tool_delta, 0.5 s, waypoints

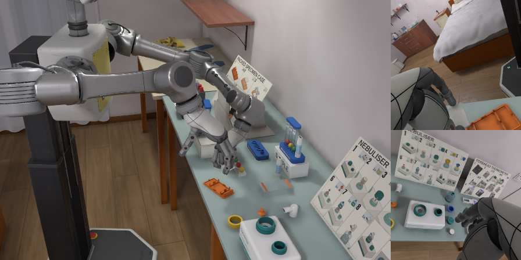R 27 582 906, -17 98 5, 94 17 -29, 104, tips 9 -10 133, 25 112 135, 6 113 135, -11 113 131. L 108 844 1266, -1 100 0, 75 0 66, 22, tips 15 -24 122, 18 -76 124, 7 -48 69, -11 -46 62. Base. Camera 965, 0 48 88, 100 0 0

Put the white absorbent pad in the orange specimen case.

R500500500500500500500t500500500i500500500m500500500r500500500 L494499517500499505486t500494498i501505499m500500500r500500500 B499500500
